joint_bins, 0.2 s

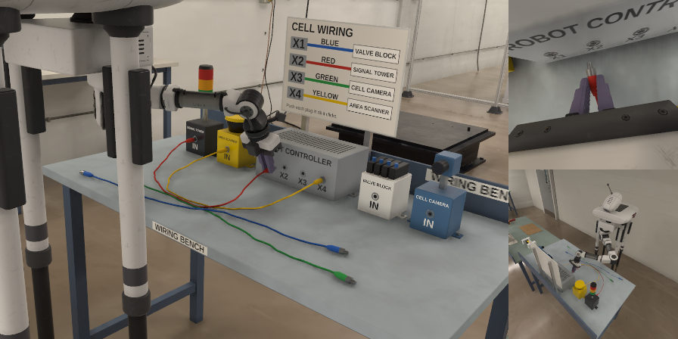R joints -51 82 94 123 -58 -80 -66, 729 -89 66, 42 -6 -90, -14 -99 0, 13. Torso joints 687. Base. Camera -581 -868 584, 80 50 -33, 55 -84 5

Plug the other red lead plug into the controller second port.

134 127 127 122 128 128 128 0 128 128 128 128
